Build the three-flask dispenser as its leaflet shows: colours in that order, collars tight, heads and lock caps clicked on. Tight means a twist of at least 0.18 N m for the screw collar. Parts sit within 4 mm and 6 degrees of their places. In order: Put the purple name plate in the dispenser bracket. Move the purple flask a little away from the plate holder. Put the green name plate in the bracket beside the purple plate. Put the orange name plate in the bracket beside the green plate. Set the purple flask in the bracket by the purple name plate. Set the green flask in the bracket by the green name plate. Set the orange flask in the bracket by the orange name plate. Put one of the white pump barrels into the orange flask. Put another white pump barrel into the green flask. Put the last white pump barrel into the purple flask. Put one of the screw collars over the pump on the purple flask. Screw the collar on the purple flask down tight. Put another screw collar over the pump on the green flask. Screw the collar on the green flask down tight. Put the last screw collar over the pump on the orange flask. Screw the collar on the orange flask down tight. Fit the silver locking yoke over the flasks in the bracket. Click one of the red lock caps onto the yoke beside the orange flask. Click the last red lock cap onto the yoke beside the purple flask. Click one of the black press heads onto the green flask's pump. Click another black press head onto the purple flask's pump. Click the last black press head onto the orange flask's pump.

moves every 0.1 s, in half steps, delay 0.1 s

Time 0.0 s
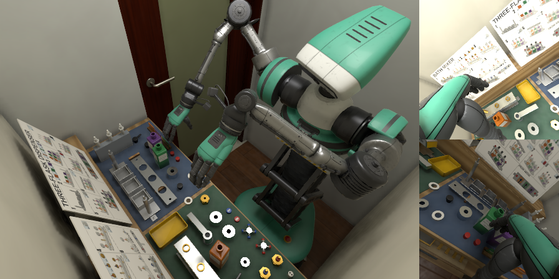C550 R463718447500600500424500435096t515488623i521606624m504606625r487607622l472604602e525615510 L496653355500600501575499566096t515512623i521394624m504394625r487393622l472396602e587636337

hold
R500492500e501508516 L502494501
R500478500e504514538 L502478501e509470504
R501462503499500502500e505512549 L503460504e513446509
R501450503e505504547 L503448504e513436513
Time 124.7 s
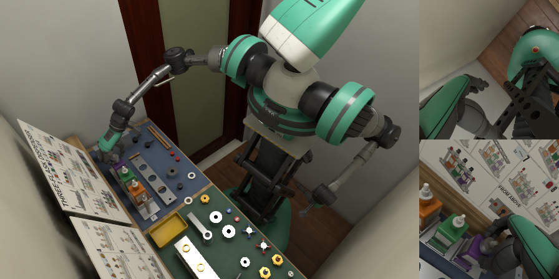C550 R401714409500600502448502414036t515521624i524572626m506572625r490541566l478539559e461658498 L600755392475556579436429530096t515512623i521394624m504394625r487393622l472396602e658683414

R498498499498412499500t500505500i500494500m500496500
R498498499498412499500m500496500
R499498497498422499500t500504500i500494500m500495500
R501498498498444499500t500499500i500499500m500495500
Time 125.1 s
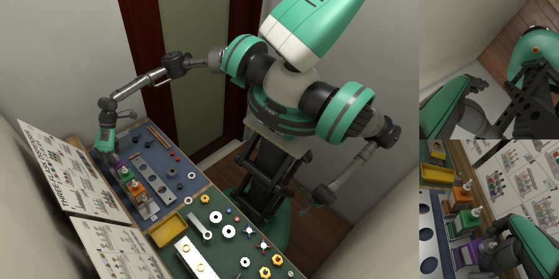C550 R401714409500600501505502400027t515525625i524566626m506567625r490541566l478539560e458661489 L600755392475556579436429530096t515512623i521394624m504394625r487393622l472396602e658683414

R500498500498468499500t501510498i499494499m500496499r500500499l501500499
R500500500500486500500t502523493i498490496m500492496r500500497l501500497
Rt502524492i498489496
Rt501521494r500500497l501500497
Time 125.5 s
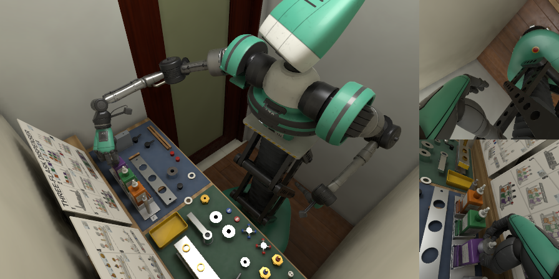C550 R401714409500600501515501401024t516527624i524566625m506566625r490540563l479539557e457661485 L600755392475556579436429530096t515512623i521394624m504394625r487393622l472396602e658683414

Rt501522494i499487497m500490497r500500497l501501497
R500498500500522500500t501522493i498486496
R499498502502558501500t501523492m500489496r500500497l500500498
R501500503502580501500t502524492l500500498
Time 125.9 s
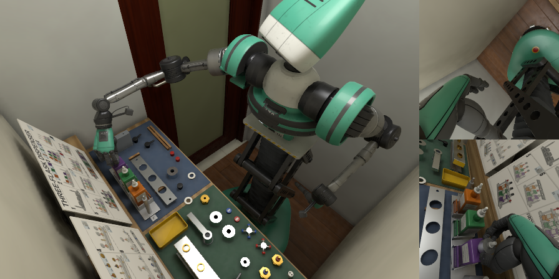C550 R400714409500600502495502400024t514528624i524565625m507567625r490540560l479540554e458661490 L600755392475556579436429530096t515512623i521394624m504394625r487393622l472396602e658683414

R502500501499586502500i498486496r500501497l500500498
R502500501497588501500t504527490i498485495m499487495l500501498
R501500498500588500500t504530488i498484494m499486494r500501498
R501500498500588500500i497484495r500501498l500501499
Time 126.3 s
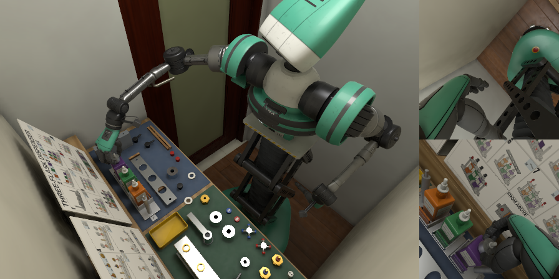C550 R400714409500600502431501428023t514528624i525564625m506567625r490541557l479540552e461658499 L600755392475556579436429530096t515512623i521394624m504394625r487393622l472396602e658683414

R501500498500592500500t505529489l500501499
R500500500500600500500r499501499
R498500499502608501500
R498500499502610501500
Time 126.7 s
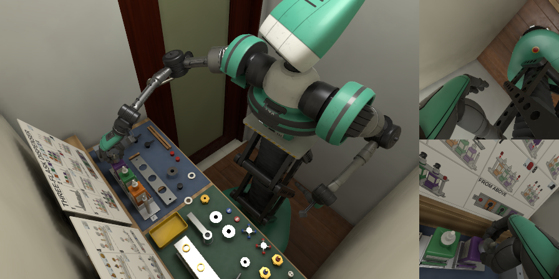C550 R400714409500600501400500494023t514528624i524565626m506567625r490542556l478541551e459662491 L600755392475556579436429530096t515512623i521394624m504394625r487393622l472396602e658683414

R500500500502610501500
R500500500502610501500e494522395
R502500501503610499500
R502500501503610499500
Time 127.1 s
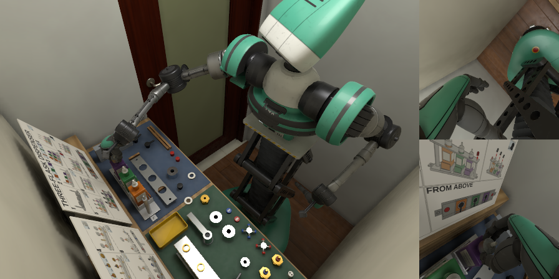C550 R400714409499600500420499560023t514528624i524565626m506567625r490542556l478541551e458667471 L600755392475556579436429530096t515512623i521394624m504394625r487393622l472396602e658683414

R503500499503594499500t502515496i499492498m500493498
R504500500503564499500t499500500i500499500m500499500
R504498501501514498500t500499500i500501500m500501500
R501500503501456498500t500499500i500502500m500502500e491500548
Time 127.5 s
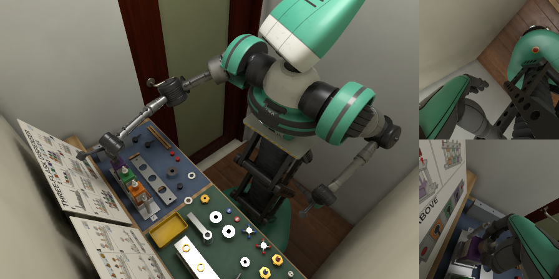C550 R400713408499600501453499588026t513525624i525566626m506568625r490542556l478541551e460667457 L600755392475556579436429530096t515512623i521394624m504394625r487393622l472396602e658683414

R501500503501416498500t501499500i500503500
R501500503501400498500t500498500i500503500m500503500
R502500501498394499500t501495500i499505500m500505500r500500503l500500502
R500500500498390499500m500504500r500499504l500499503e500474607
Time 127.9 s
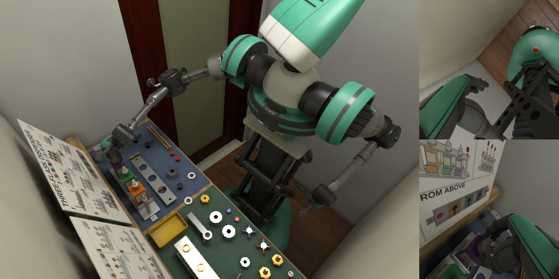C550 R400714409500600502408499539032t514523624i524570626m506571625r490542557l478541551e458667477 L600755392475556579436429530096t515512623i521394624m504394625r487393622l472396602e658683414

R501498498499390497500t501498500m500501500r501497504l501498506
R502498501499392497500r500499505
R500498500498392499500l500500503
R500498500498394499500i500499499r500501503l500500502
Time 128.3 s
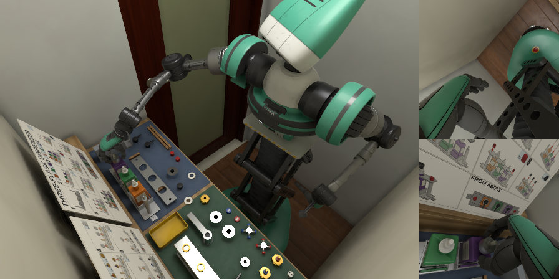C550 R401714409500600503408501461037t515521624i524573626m506572625r490540563l478539557e460660495 L600755392475556579436429530096t515512623i521394624m504394625r487393622l472396602e658683414

R498498499498400499500r500500502l500500502e504472529
R496496500496406499500r500500502
R496496500496412499500r500500502
R498498499496412499500
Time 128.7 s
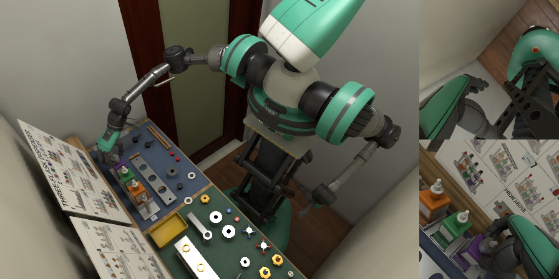C550 R401714409500600503455502411036t515521624i524571625m506572625r490541565l478539559e460657497 L600755392475556579436429530096t515512623i521394624m504394625r487393622l472396602e658683414

R498498499498410499500
R499498497498422499500
R501498498498444499500
R501498498497468501500
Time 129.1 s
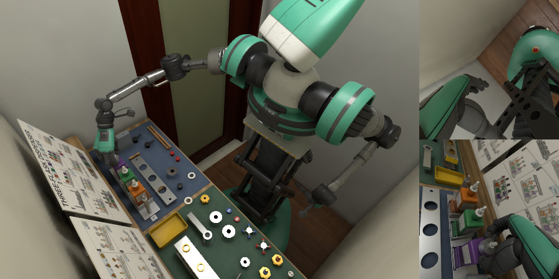C550 R401714409500600501508501400036t515521624i524572625m506572625r490541566l478539559e458661487 L600755392475556579436429530096t515512623i521394624m504394625r487393622l472396602e658683414

hold
hold
hold
hold
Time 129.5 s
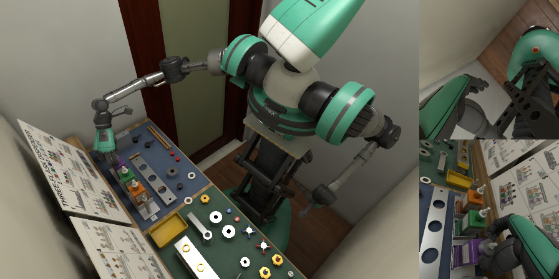C550 R401714409500600501514501401036t515521624i524572625m506572625r490541566l478539559e457661486 L600755392475556579436429530096t515512623i521394624m504394625r487393622l472396602e658683414

R496500500
R493500502502502501500t500503500i500498500m500497500
R493500502502504501500t500505500i500496500m500495500
R497500501t500505500m500495500
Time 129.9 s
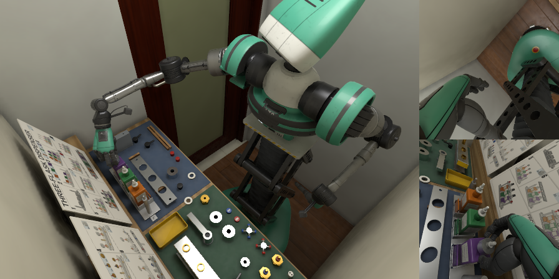C550 R400714409499600502512502401031t515524624i524570625m506570625r490541566l478539559e457661485 L600755392475556579436429530096t515512623i521394624m504394625r487393622l472396602e658683414

R500500500500504500500t500505500i500496500m500495500
Rt500499500i500501500m500495500
R500500500500504500500t500499500m500495500
R500500500500506500500t501508498i499497499m500497498
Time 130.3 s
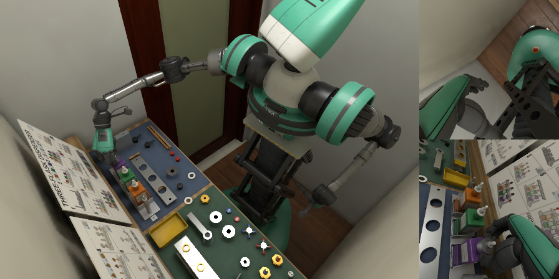C550 R400714409499600502509502400028t515524625i524569625m506565626r490541566l478539559e457661486 L600755392475556579436429530096t515512623i521394624m504394625r487393622l472396602e658683414

R499500502500518500500t502524493i499490498m500492496r500500497l501500498
R499500502500534500500t502525493i499489498m500491496
R502500501500558500500t501519495i499491498m500492497r500500497l501501497
R502500501500578500500t502523493i498488497m499489496r500500497
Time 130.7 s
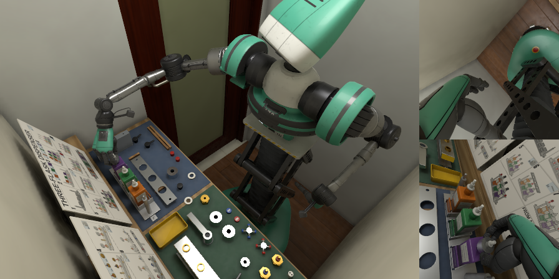C550 R399714409500600502484502401024t515528624i524568625m507565625r490541563l479540557e459660492 L600755392475556579436429530096t515512623i521394624m504394625r487393622l472396602e658683414

R504500501500586500500t503527490i498486496m499487494l500500498
R502500501500588500500t504532487i498483495m499484493r500500497l500500498
R501500498500590500500t505535485i497482494m499483492r500500497l500500498
R501500498500594500500i497482494l500501498
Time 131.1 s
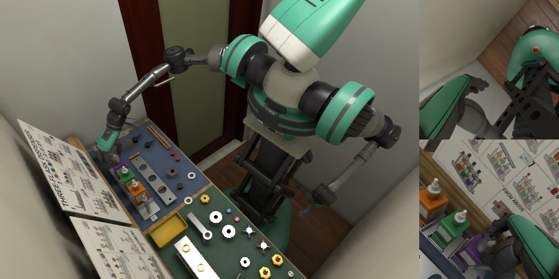C550 R400714409500600502428501430023t514529624i524567625m506565625r490541560l479540554e460657498 L600755392475556579436429530096t515512623i521394624m504394625r487393622l472396602e658683414

R501500498499584502500r500501497l500501498
R500500500499568502500t506534485m500483492l500501498
R498500499500558500500
R498500499503556499500i497481494r500501499l500501498
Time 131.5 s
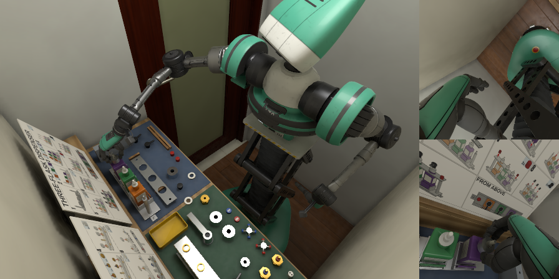C550 R400714409499600501403500476023t514529624i524568625m506565625r490541557l478541552e459661493 L600755392475556579436429530096t515512623i521394624m504394625r487393622l472396602e658683414

R500500500503556499500
R500500500502556501500
R500500500500556500500r499501499
R501500498500554500500
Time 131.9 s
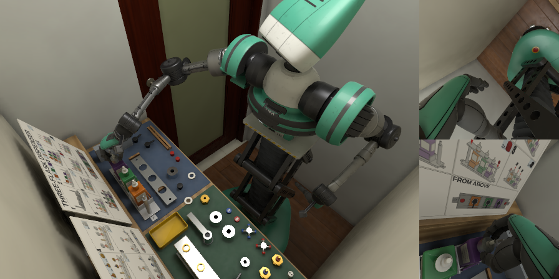C550 R400714409500600501401499517023t515529624i524568625m506565625r490542556l478542551e458665484 L600755392475556579436429530096t515512623i521394624m504394625r487393622l472396602e658683414

R501500498502554501500e495508445
R501500498502554501500
R500500500500554500500
R500500500500554500500
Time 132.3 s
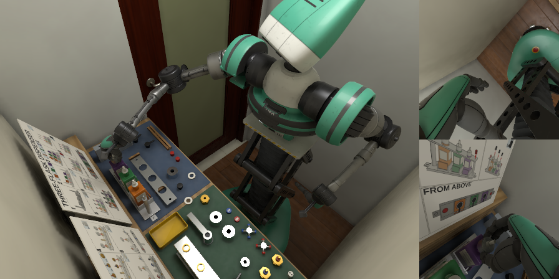C550 R400714409499600501419499559023t513529624i524567625m506565625r490543556l478542550e458667473 L600755392475556579436429530096t515512623i521394624m504394625r487393622l472396602e658683414

R500500500502554501500
R500500500502554501500
R500500500500544500500t510534485m499482492
R500500500501530498500
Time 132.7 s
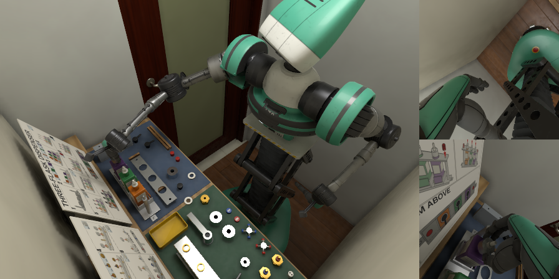C550 R400714409499600501442499581022t508529623i524566625m507566625r490543556l478542550e459668461 L600755392475556579436429530096t515512623i521394624m504394625r487393622l472396602e658683414

R500500500500496500500t514534485
hold
R501500503t514534485i497482493
hold
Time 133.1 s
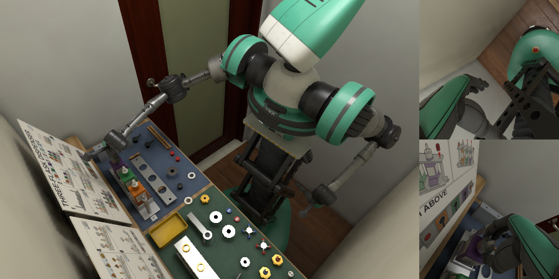C550 R400714409499600501440499580021t511529623i525567625m506565625r490543556l478542550e459668462 L601755392475556579436429530096t515512623i521394624m504394625r487393622l472396602e658683414

hold
R499500497500514500500
R499500497500524500500
R499500497500518500500
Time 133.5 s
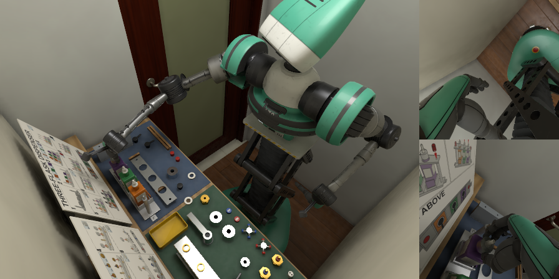C550 R400714409499600501447498585020t512530623i525567625m506563624r490543556l478542550e459668459 L601755392475556579436429530096t515512623i521394624m504394625r487393622l472396602e658683414

Rt514534485i495480493m500485493
R500500500
hold
R500500500500502500500
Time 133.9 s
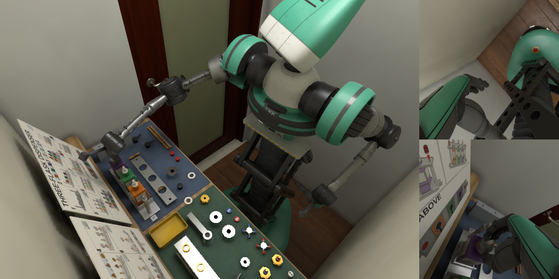C550 R400714409499600501449498586021t512530623i524567625m507563624r490543556l478542550e459668458 L600755392475556579436429530096t515512623i521394624m504394625r487393622l472396602e658683414

R498500499500508500500
R499500497500512500500
R501500498500510500500t515534484i497479492
hold
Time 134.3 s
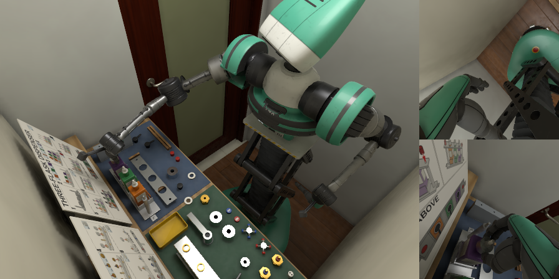C550 R400714409499600502453498588021t512530623i524567625m507563624r490543556l478542550e459667457 L601755392475556579436429530096t515512623i521394624m504394625r487393622l472396602e658683414

R498500499
hold
Rt512526490i497484495m499489495
R498502499500494500500t504509498i499494499m500496499
R498504499500486500500t500499500i500501500m500501500
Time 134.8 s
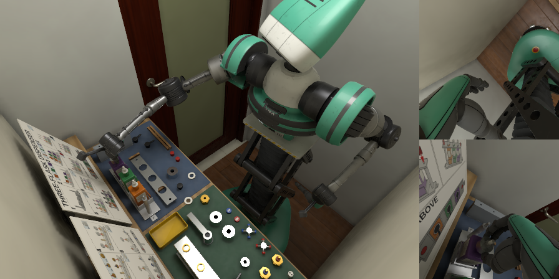C550 R400714408499600502453498588021t512530623i524568625m507563624r490543556l478542550e459667457 L601755392475556579436429530096t515512623i521394624m504394625r487393622l472396602e658683414

R500504500500486500500t500499500i500501500
R500504500500490500500t500499500i500502500m500502500
R500504500501494498500t500498500i500502500m500503500
R500502500501496498500t501494500i500505500m500507500r500499501l500499501
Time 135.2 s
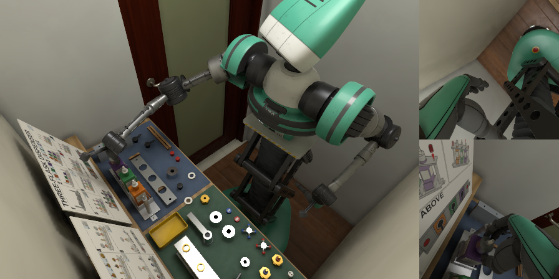C550 R400714408499600501445498583026t512527624i524570625m507565625r490543556l478542550e459668460 L600755392475556579436429530096t515512623i521394624m504394625r487393622l472396602e658683414

R500500500500496500500t502490500i500508500m500510500r500499502l501497503
R499494502500496500500t502493501i500506500r500498506l500499504
R499476502500504500500t502496501i500501500m500504501r500499504l501498504
R500458500500512500500l501499505e493478491
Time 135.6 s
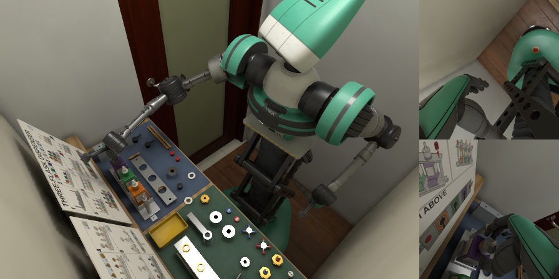C550 R400714409500600502443498582043t514518624i524577625m507575625r490541560l478540554e459667460 L600755392475556579436429530096t515512623i521394624m504394625r487393622l472396602e658683414

R501448496500516500500t501500500r501498503l500500503e486452492
R505446493500516500500r500498503l500500503e481430495
R527452480500502500500r500499503e482432502
R554466465500484500500e488450510
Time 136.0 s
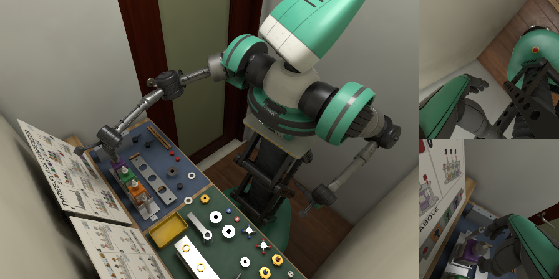C550 R402702406499600501451498587042t515518624i524575625m507575626r490539564l478539558e455655459 L600755392475556579436429530096t515512623i521394624m504394625r487393622l472396602e658683414

R573482453500472500500r500501501l501500501e493474506
R580494447501464498500r500501501e498492499
R578502446501462498500r500501501e500490496
R571506448500462500500r500501501e498480493
